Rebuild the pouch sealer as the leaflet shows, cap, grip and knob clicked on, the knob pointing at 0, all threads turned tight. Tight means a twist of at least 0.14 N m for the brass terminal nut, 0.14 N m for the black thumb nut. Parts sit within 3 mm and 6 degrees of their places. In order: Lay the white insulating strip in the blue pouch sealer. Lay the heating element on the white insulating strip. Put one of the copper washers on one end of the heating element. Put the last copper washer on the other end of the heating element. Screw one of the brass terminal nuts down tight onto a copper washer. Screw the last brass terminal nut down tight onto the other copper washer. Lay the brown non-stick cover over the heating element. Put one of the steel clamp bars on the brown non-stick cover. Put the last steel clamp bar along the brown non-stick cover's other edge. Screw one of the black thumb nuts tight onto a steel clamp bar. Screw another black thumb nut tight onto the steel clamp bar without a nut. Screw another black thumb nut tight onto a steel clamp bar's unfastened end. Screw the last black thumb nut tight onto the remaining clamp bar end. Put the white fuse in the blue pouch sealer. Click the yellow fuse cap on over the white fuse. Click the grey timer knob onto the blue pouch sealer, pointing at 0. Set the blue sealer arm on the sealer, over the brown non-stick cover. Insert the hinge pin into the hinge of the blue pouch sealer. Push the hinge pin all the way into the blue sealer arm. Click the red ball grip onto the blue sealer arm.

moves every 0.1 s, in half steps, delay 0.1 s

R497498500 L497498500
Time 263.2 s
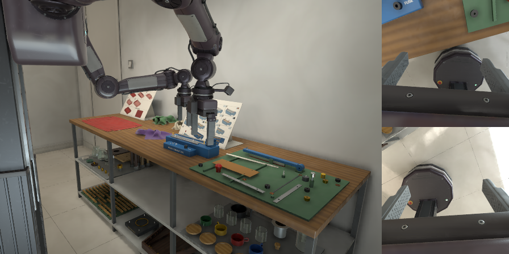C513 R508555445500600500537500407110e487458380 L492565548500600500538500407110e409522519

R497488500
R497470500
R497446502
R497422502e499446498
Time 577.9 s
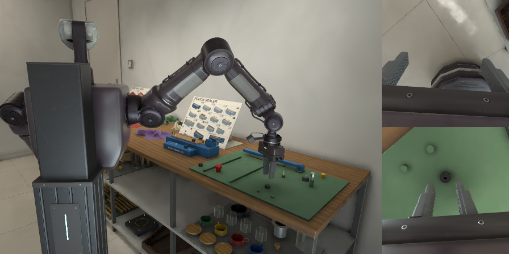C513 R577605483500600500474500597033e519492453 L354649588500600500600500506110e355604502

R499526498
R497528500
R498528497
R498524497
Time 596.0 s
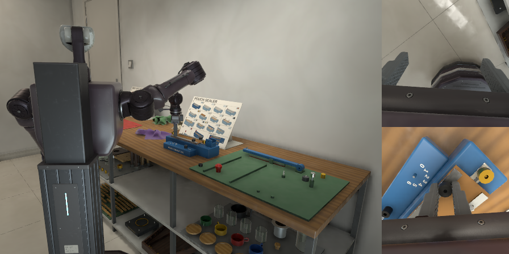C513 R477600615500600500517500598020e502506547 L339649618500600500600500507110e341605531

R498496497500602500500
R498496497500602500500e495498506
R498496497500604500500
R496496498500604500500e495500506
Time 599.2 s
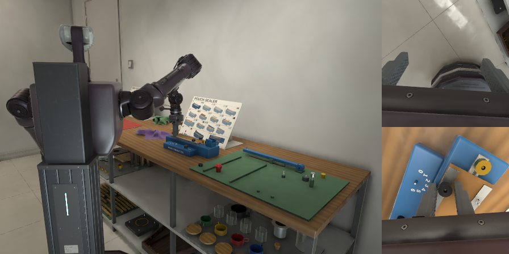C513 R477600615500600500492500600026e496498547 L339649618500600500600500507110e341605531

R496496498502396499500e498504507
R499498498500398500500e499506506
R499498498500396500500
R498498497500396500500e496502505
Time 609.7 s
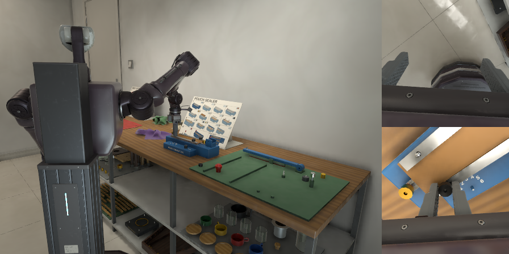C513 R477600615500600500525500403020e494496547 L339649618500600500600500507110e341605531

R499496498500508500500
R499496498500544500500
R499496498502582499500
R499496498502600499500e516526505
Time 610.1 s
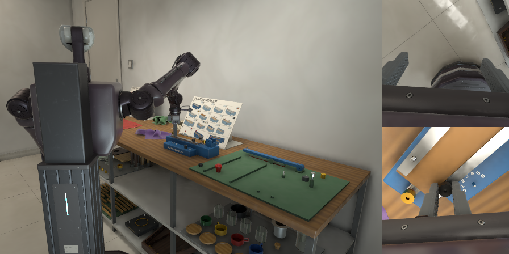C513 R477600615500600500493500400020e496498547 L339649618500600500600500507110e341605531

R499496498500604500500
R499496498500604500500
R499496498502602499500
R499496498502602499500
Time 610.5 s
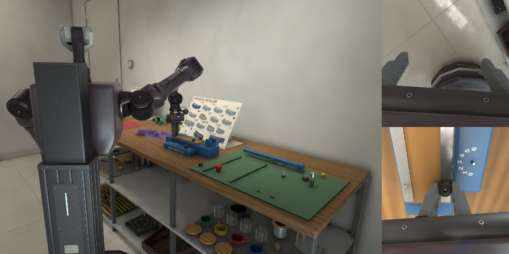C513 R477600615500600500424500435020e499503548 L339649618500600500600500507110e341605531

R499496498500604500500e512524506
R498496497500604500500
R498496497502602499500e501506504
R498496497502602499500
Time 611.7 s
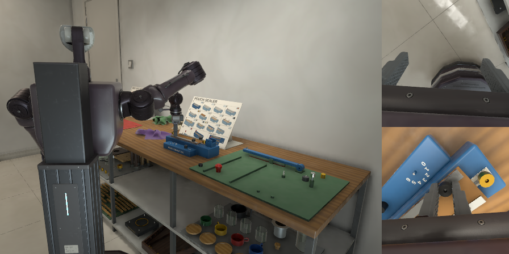C513 R477600615500600500507500600020e502506548 L339649618500600500600500507110e341605531

R498496497500604500500
R498496497500602500500e496500505
R498496497502602499500e492494506
R498496497502604499500
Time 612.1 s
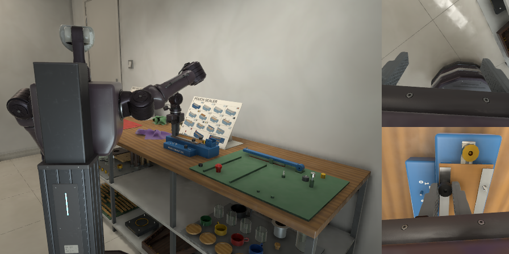C513 R477600615500600500582500558020e502506548 L339649618500600500600500507110e341604531

R499496498500604500500e495500506
R499496498500604500500
R497496500500604500500e495500506
R499496498500604500500e494496505
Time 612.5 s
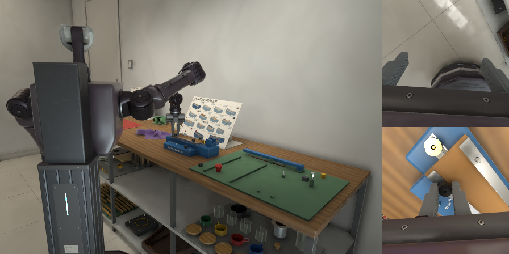C513 R477600615500600500600500492020e502506548 L339649618500600500600500507110e341604531

R499496498502596499500
R499496498502560499500
hold
R499496498500502500500
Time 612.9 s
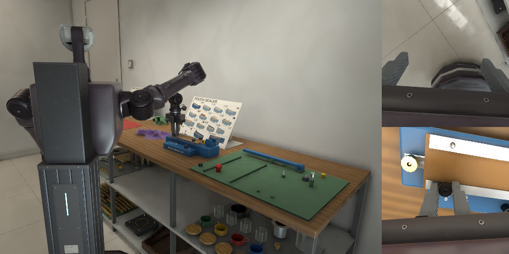C513 R477600615500600500586500449020e502507548 L339649618500600500600500507110e341604531

hold
hold
R499496498500500500510
R499496498500500500507
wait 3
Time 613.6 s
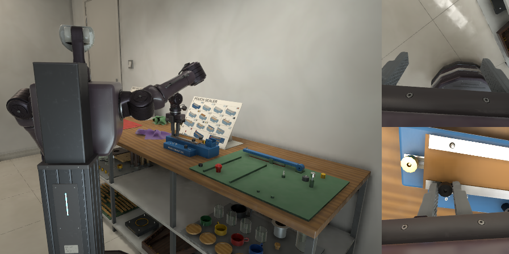C513 R477599615500600500586500449029e502507548 L339649618500600500600500507110e341604531

hold
R498498497500492500500
R498498497500456500500
R499498498500418500500
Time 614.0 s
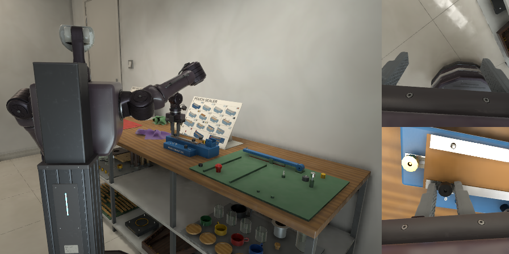C513 R477599615500600500592500462027e502506548 L339649618500600500600500507110e341604531

R500498497500400500500
R498498497502396499500
R498498497502398499500
R499498498500398500500
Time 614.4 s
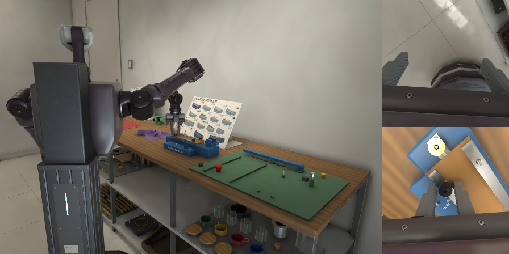C513 R477600615500600500593500537027e499502547 L339649618500600500600500507110e341604531

R499498498500396500500
R499498498500396500500
R499496498500398500500e492496506
R498496497500398500500e498504507
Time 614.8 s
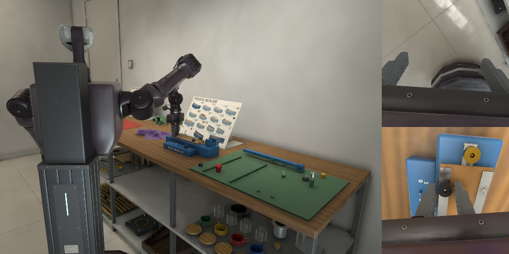C513 R477599615500600500540500592027e496499547 L339649618500600500600500507110e341604531

R500498497500398500500e499504506
R499498498502396499500e495500506
R498498497502396499500e495502506
R498498497500396500500e498504507
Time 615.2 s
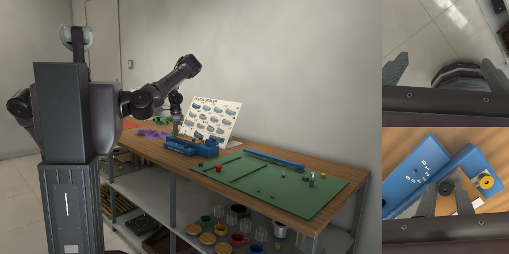C513 R477599615500600500454500589027e497499547 L339649618500600500600500507110e341605531

R499498498500396500500e496502508
R499498498500398500500e495502506
R498498497500398500500e495500506
R497498500500396500500e498504507
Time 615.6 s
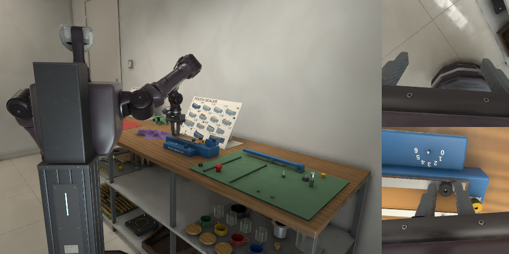C513 R477600615500600500408500540027e497499547 L339649618500600500600500507110e341604531

R499498498500396500500
R499498498500398500500e496502505
R498496497500398500500e501504504
R499498496500396500500e501506504
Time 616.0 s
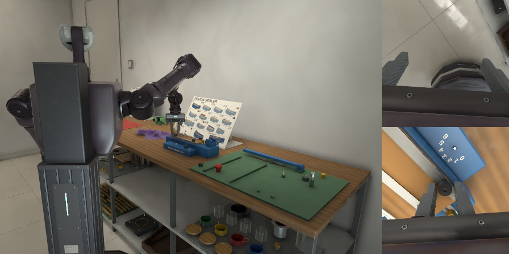C513 R477599615500600499407500464027e497499548 L339649618500600500600500507110e341604531

R499498498500396500500e495500504
R499498498500398500500e496502505
R496498498500398500500e494498505
R498498497500396500500e496500505
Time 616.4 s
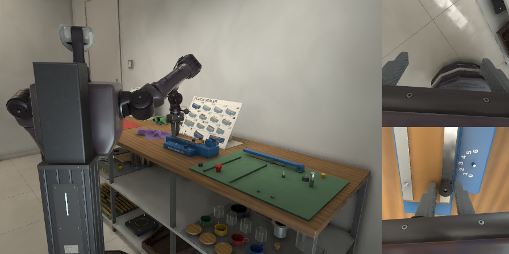C513 R477600615500600500469500405027e496499548 L339649618500600500600500507110e341605531

R499498498500396500500
R499498498500404500500
R498498497500440500500
hold
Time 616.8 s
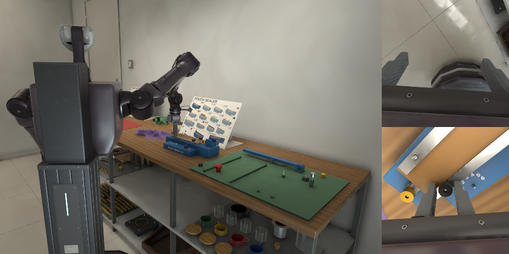C513 R477600615500600500524500403027e494496548 L339649618500600500600500507110e341604531

R500498497500498500500
hold
R499498498500500500474
hold
hold
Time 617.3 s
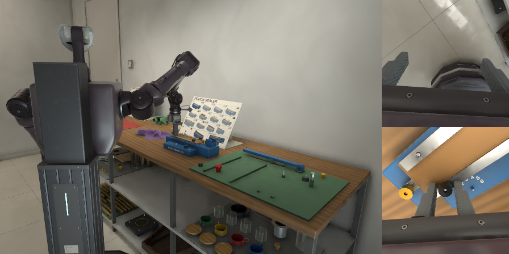C513 R477600615500600500525500403027e494496548 L339649618500600500600500507110e341604531

hold
hold
hold
R499498498500508500500
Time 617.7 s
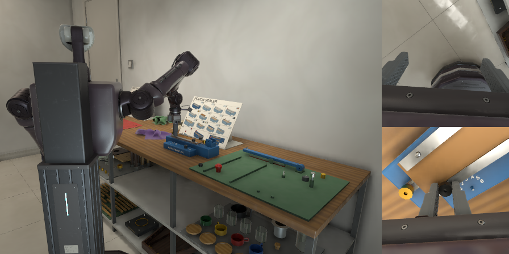C513 R477600615500600500525500403020e494496548 L339649618500600500600500507110e341604531

R499498498500544500500
R499498498502582499500e515524504
R499498498502598499500
R499498498500602500500
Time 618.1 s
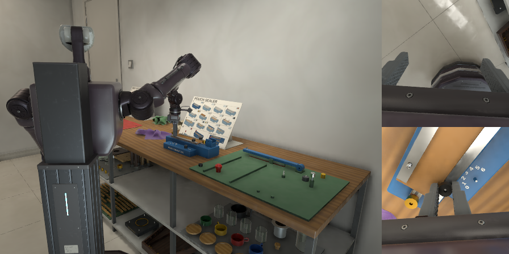C513 R477600615500600500474500403020e497500548 L339649618500600500600500507110e341605531

R499498498500602500500
R499498498500602500500
R499498498502602499500e514524505
R499496498502602499500
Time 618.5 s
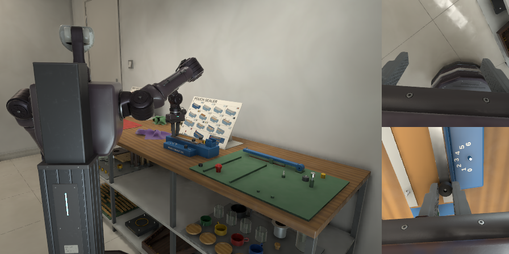C513 R477600615500600500414500450020e500504548 L339649618500600500600500507110e341605531

R499496498500602500500
R498496497500602500500e499506506
R498496497502602499500
R498496497502602499500e496500505
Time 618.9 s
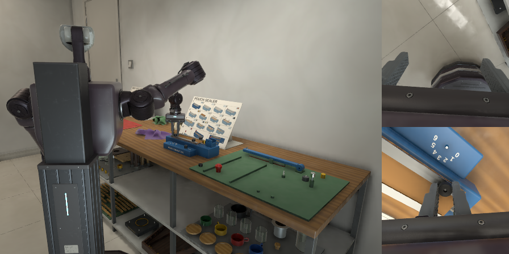C513 R477600615500600500406500534020e502506548 L339649618500600500600500507110e341604531

R498496497500602500500
R498496497500602500500e495500506
R498496497500604500500e492494506
R498496497500602500500
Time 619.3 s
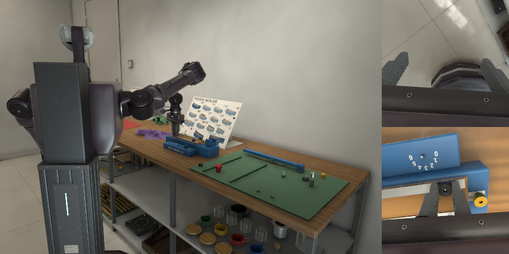C513 R477600615500600500449500586020e502506548 L339649618500600500600500507110e341604531

R498496497500602500500e494498505
R498496497500602500500
R498496497500602500500e496500505
R498496497500602500500
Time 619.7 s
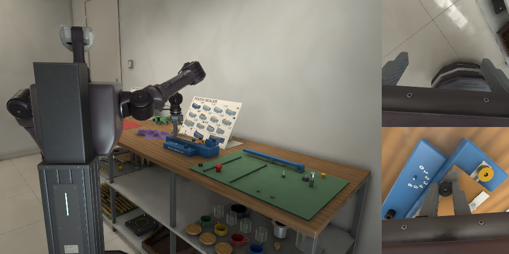C513 R477600615500600500523500597020e502506548 L339649618500600500600500507110e341604531

R498496497500602500500e496502505
R498496497500604500500e494496505
R498496497500604500500
R499496498502596499500e494496505
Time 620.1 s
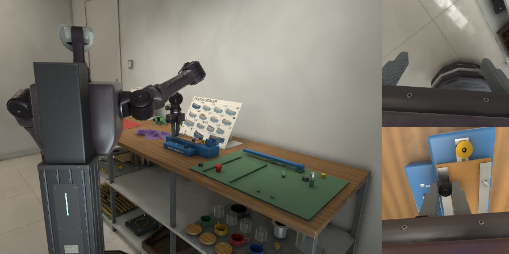C513 R477600615500600500585500553020e502506548 L339649618500600500600500507110e341604531

R499496498500560500500
R499496498500524500500
hold
hold
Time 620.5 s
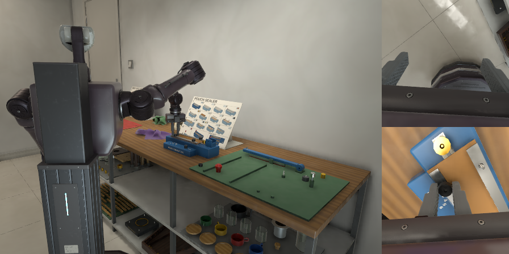C513 R477600615500600500596500529020e501506548 L339649618500600500600500507110e341605531

hold
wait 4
R499496498500522500500
R499496498500540500500
R499496498502530499500
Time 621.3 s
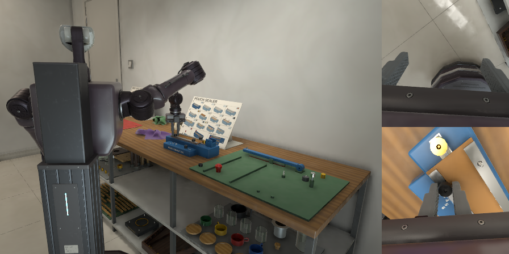C513 R477600615500600500599500515020e502506548 L339649618500600500600500507110e341605531

hold
hold
R500496497500500500510
R500496497500500500507
hold
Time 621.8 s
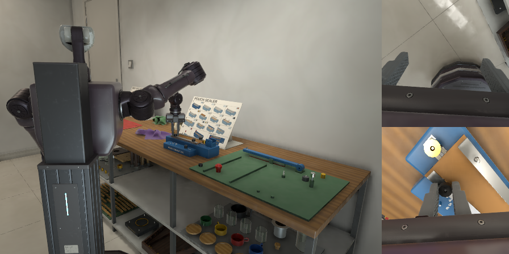C513 R477600615500600500600500510020e502506548 L339649618500600500600500507110e341605531

hold
hold
R498498497
R498496497
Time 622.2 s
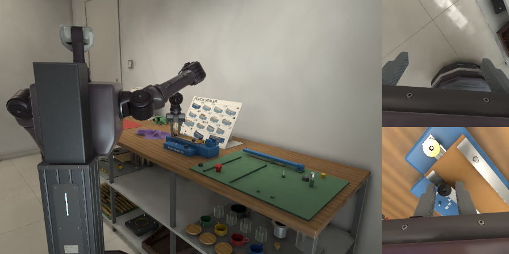C513 R478599615500600500600500510030e502506547 L339649618500600500600500507110e341605531

R498480497
R499462496500498500500
R504456482500490500500e494470485
R511460465500482500500e502468469
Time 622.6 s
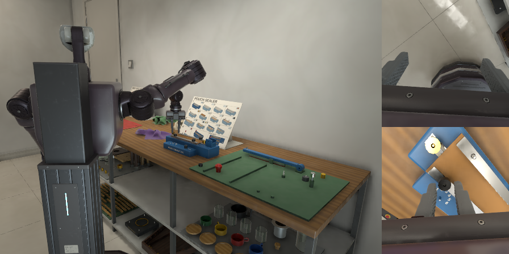C513 R478593613500600500599500513027e502503545 L339649618500600500600500507110e341604531

R520478449500474500500e515480457
R527498436499468498500e523488451
R529506432499466498500e528498447
R527506431500466500500e524500445
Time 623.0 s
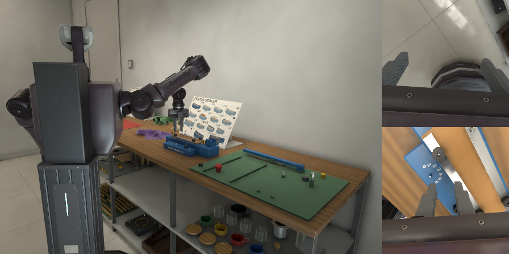C513 R484591601500600500594500535027e508500533 L339649618500600500600500507110e341604531

R525506432500466500500e520498443
R525506432499466498500e516494444
R527506431499466498500e510492443
R527506431500464500500e512500439
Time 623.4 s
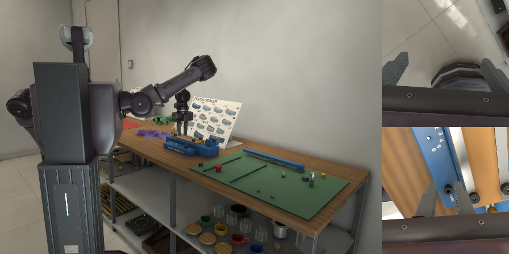C513 R491593585500600500579500561027e512500519 L339649618500600500600500507110e341605531

R527506431500464500500e514506438
R527506431499466498500e508502440
R527506431499466498500e496492441
R527506431499466498500
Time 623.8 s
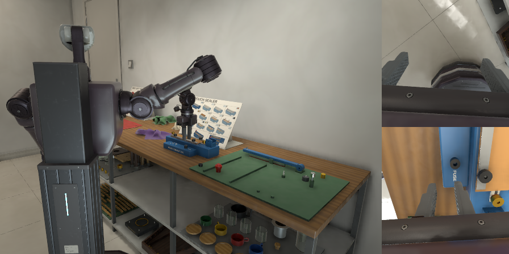C513 R497595570500600500560500580027e514500504 L339649618500600500600500507110e341604531

R527506431500466500500
R528506430500466500500e481484440
R528506430499466498500e479486444
R528506433499464498500
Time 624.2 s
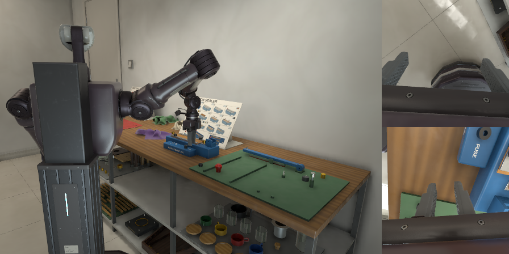C513 R503597557500600500540500592027e510496489 L339649618500600500600500507110e341604531

R526506434500464500500
R525506432500466500500e479502444
R525506432500466500500e488524439
R524506438500468500500e490530443
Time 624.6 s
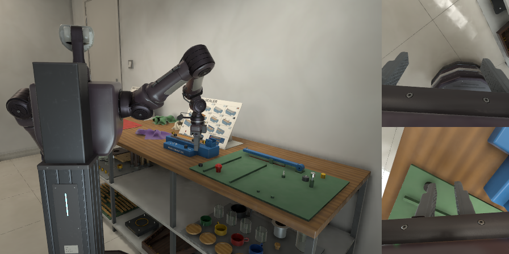C513 R509599543500600500514500599027e504496475 L339649618500600500600500507110e341604531

R519504451499476498500e493528456
R511502467499482498500e499524471
R504500482e501514487
hold
